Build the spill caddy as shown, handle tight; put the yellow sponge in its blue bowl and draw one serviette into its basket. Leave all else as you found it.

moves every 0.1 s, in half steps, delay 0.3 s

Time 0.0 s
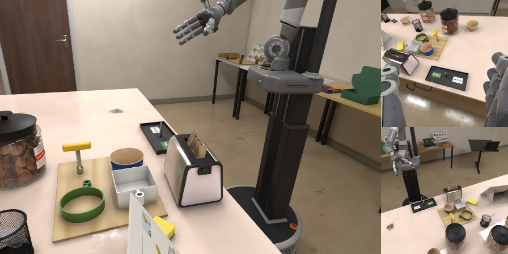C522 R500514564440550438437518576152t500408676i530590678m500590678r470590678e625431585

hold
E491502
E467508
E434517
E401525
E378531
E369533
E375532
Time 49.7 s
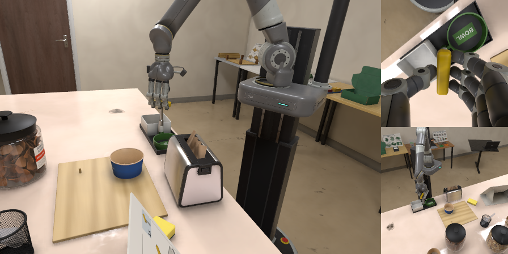C522 R470583522500600500474500403020t500476676i530519679m500519679r470519678e535440513

R500500502500504500500t500519492i500487495
R500506502500528500500t500519492
R500510502500554500500
R502516502500564498500
R502518502500566498500
R502518502500568498500
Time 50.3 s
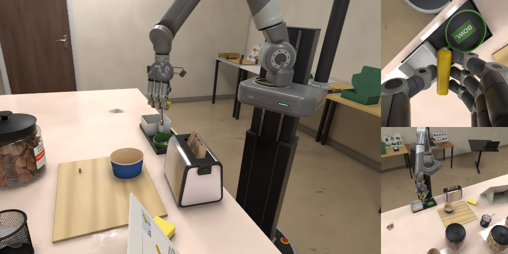C522 R470583522500600500461500408016t500478675i530517678m500517678r470517678e535440512

R502518502500568498500
R504518501500568498500
R504520501500566498500
R504520501500568498500
R504520501498568498500
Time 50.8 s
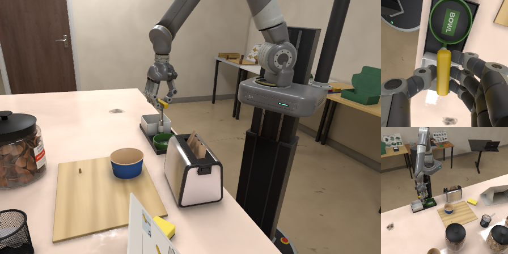C522 R470583522500600500414500449016t500477675i530517677m500517678r470517678e534440508

R504520501498568498500
R504520501500568498500
R506520499500568498500
R506520499498568498500
R504520499498568498500
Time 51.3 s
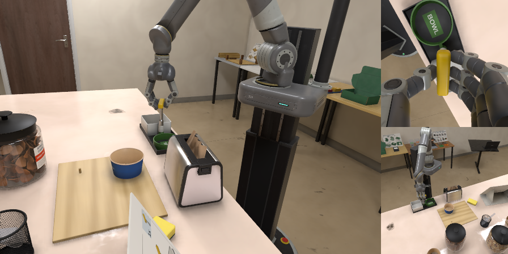C522 R469583522499600500400499510016t500477675i530516677m500517678r470517678e533441503

R505520497498570498500
R505520497498570500500
R505520497498570500500
R505520497498570498500
R505520497498570498500
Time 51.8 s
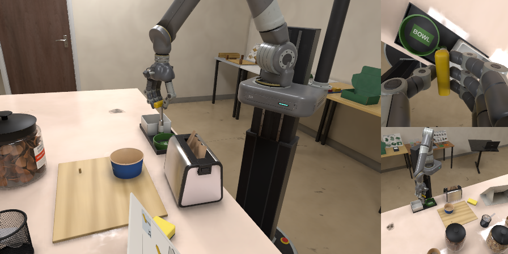C522 R470583522499600500425499566016t500477675i530514677m500517678r470520678e533442498

R505520497498562500500
R505522495498542500500
R503520494498528500500
R503520494498524498500
R503522496498524498500
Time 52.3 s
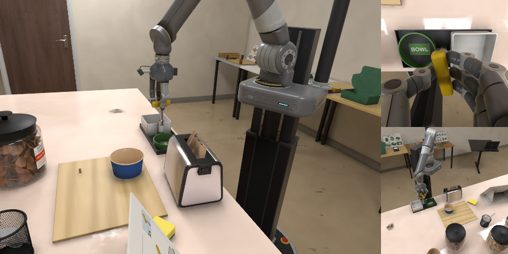C522 R470583522499600500469499595017t500477675i530510676m500517678r470526680e532443492

R503522496498524500500
R503520496498524500500
R503520496498522498500
R503522494500522498500
R501522494500522500500
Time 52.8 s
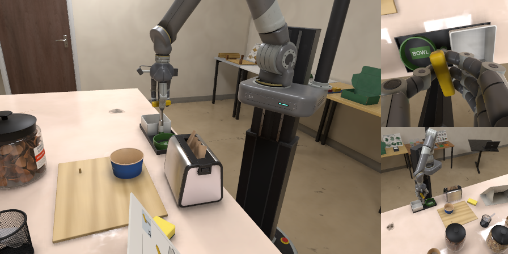C522 R470584522499600500481500598017t500477674i530509675m500518678r470528681e531444490

R501522496498520498500
R501522496498520498500
R501520496500520498500
hold
hold
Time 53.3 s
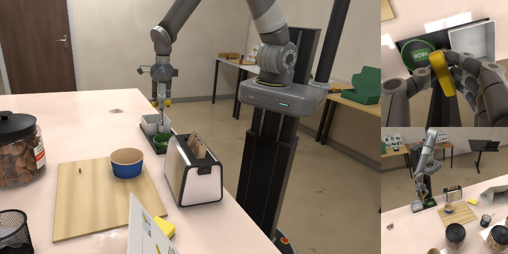C522 R470584522499600499490500599018t500478674i530508675m500519678r470530681e531444490

R501514496500492498500t500516495i500498500m500488497r500482495
R501508496500474498500t500507498i500499500m500495499r500491498
R500504498500466498500t500499500i500499500m500501500r500501500
R500500498500466498500t500498500i500500499m500502500r500504500
R501500496500480498500t500497500i500500499m500503500r500507500
